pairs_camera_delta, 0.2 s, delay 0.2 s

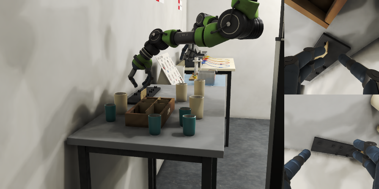R 244 -213 1719, -38 92 7, 22 16 -96, 77, tips 0 -48 146, 12 47 147, -12 46 147. L -9 -48 1390, -8 82 56, -97 7 -24, 23, tips 0 21 145, 12 -19 147, -12 -19 147. Base. Camera 355, -2 -98 -21

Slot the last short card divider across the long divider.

R: position x=-1 y=+0 z=+0 rotation rx=-0.1 ry=+0.0 rz=+0.0 grip=+1 thumb thumb_x=+0 thumb_y=+0 thumb_z=+0 index index_x=+0 index_y=+0 index_z=+0 middle middle_x=+0 middle_y=+0 middle_z=+0 | L: position x=+5 y=+6 z=+64 rotation rx=+1.9 ry=+27.0 rz=+5.5 grip=+1 thumb thumb_x=+0 thumb_y=+0 thumb_z=+0 index index_x=+0 index_y=+0 index_z=+0 middle middle_x=+0 middle_y=+0 middle_z=+0 | base forward=+0 left=+0 turn_left=+0.0
